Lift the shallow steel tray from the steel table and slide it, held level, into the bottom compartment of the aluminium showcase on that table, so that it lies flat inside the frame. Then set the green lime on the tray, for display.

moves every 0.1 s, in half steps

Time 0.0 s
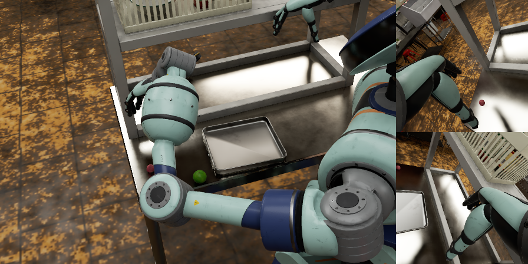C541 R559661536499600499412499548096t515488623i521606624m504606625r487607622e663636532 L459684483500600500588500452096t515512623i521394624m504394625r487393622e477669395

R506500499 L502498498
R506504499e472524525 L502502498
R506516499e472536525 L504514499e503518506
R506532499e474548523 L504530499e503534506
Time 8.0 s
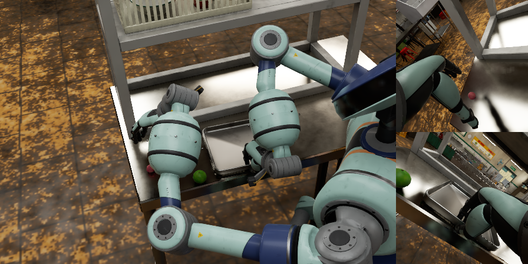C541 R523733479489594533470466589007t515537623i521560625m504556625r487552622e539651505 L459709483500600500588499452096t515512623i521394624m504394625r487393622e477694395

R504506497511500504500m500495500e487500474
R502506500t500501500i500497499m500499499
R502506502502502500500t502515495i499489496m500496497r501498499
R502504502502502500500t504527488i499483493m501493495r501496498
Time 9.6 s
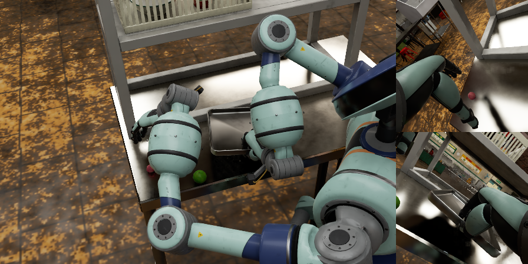C541 R521720480484586549473449581000t517542622i520557625m504552625r488551621e540637493 L459709483500600499588499452096t515512623i521394624m504394625r487393622e477693395

R499498506502498500500e507494507
R493496516502496500500e514486510
R483494529504494499500e516488523
R475492543504492499500t500526486i500480490e523488537
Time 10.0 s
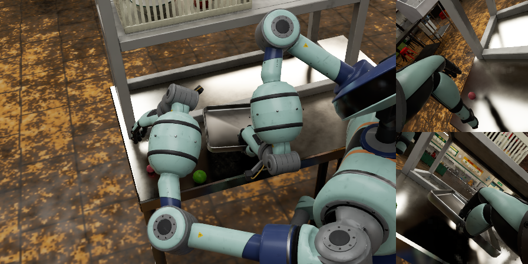C541 R518720485483585550470448580000t517542622i520557625m504552625r488551621e543634494 L459708483500600500588499452096t515512623i521394624m504394625r487393622e477694395

R466492559504490499500e531486549
R457492569504488499500e536488554
R447490579504490499500e539504572
R442492584504490499500t500526487i504479490e541528590
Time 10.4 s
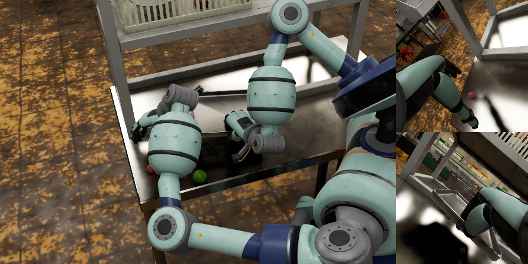C541 R507718500480585550463447576000t516542622i516557624m503552625r488550620e551632505 L459709483500600500588500452096t515512623i521394624m504394625r487393622e477694395

R436494587502492500500e536530579
R434496585502494500500e528524556
R433496581e523540559
R439498578e520566567
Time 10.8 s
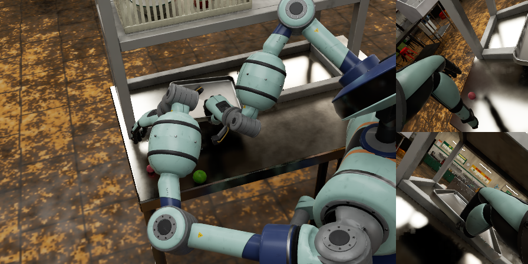C541 R493718518479584549460447574000t516542622i517557624m504552625r488550621e558637520 L459709483500600500588500452096t515512623i521394624m504394625r487393622e477694395

R444502585502498502500e525580573
R452504586e526582564
R463502578e521574549
R472502568t499526487e514556532
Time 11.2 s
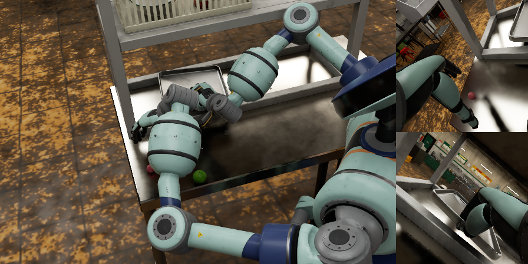C541 R483719536479584550459446574000t516542622i517557624m504552625r488550621e565651533 L459709483500600499588499452096t515512623i521394624m504394625r487393622e477694395

R480502556e510546523
R486502545500500502500e507544519 L502498498
R492500532
R496498521t498526486i502478489r500499500
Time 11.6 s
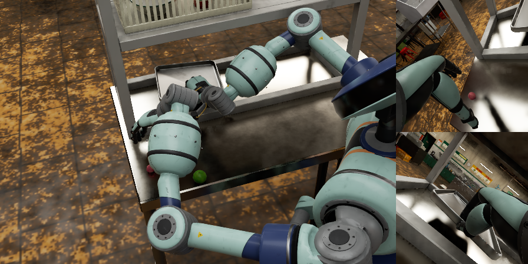C541 R480719545479584549459446574000t516542622i517557624m504552625r488550621e569658538 L459709483500600499588499452096t515512623i521394624m504394625r487393622e477694395

hold
hold
Ri498482491r501496498
Rt497526486i498484492r501493497
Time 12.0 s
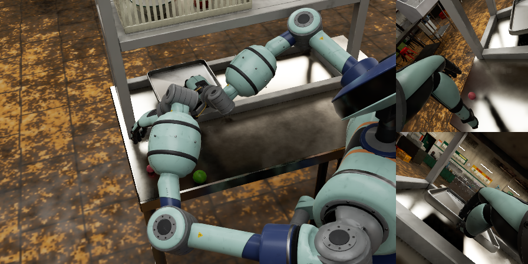C541 R479720546478584549459446574000t515542622i518556624m503553625r487552622e570658538 L459709483500600499588499452096t515512623i521394624m504394625r487393622e477694395

R502498500i499482491
R502502500500502500500t499525487i502477489r500496498
R502508500496504499500t498525487i499479490r500497499
R502514502492506499500
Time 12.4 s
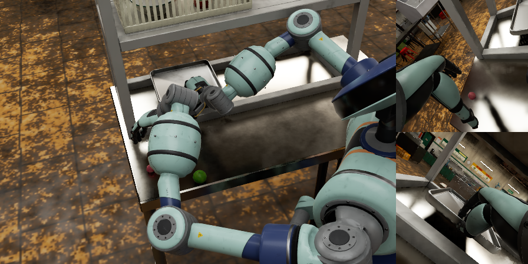C541 R479721546480586547461449576000t516542622i522556624m504553625r487552622e569659538 L459709483500600499588499452096t515512623i521394624m504394625r487393622e477694395

R501522504486506499500i498482491r501497499
R499524506479506494500i497483492m501488493r501497498
R499520508476504490500
R499518508474504490500i498482491r501495498
